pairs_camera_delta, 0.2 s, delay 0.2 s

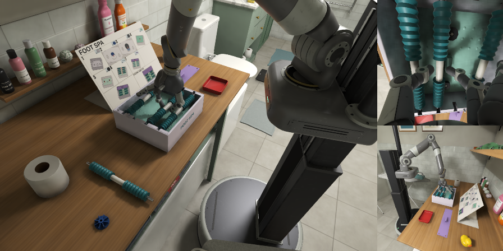R -93 -86 998, -16 67 73, -85 -46 23, 28, tips 0 -27 176, 30 125 157, 0 24 178, -30 122 159. Base. Camera 731, 6 -72 -69

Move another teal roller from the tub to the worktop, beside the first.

position x=+0 y=+0 z=+0 rotation rx=+0.0 ry=-0.1 rz=+0.0 grip=-6 thumb thumb_x=+0 thumb_y=+7 thumb_z=+0 index index_x=+0 index_y=+2 index_z=-1 middle middle_x=+0 middle_y=-4 middle_z=+1 ring ring_x=+0 ring_y=+3 ring_z=-3 | base forward=+0 left=+0 turn_left=+0.0
